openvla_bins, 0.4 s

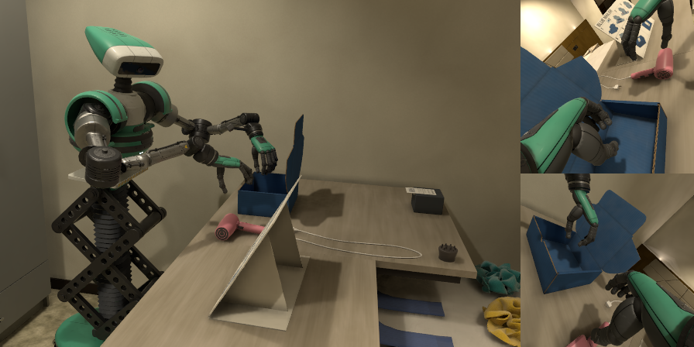R -85 40 1736, 27 89 36, 87 -39 31, 72, tips 15 3 124, 21 91 126, 4 90 125, -13 91 122, -27 89 109. L 3 -10 1945, 1 98 21, -54 -17 82, 29, tips 15 -25 124, 20 -69 125, 4 -69 125, -12 -70 121, -27 -71 109. Base. Camera 1462, 3 -96 -27

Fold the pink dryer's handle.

112 152 91 133 215 112 191 128 128 128 128 128 128 128 128 128 128 128 128 128 128 128 116 149 57 130 73 114 77 128 128 128 128 128 128 128 128 128 128 128 128 128 128 128 128 128 128
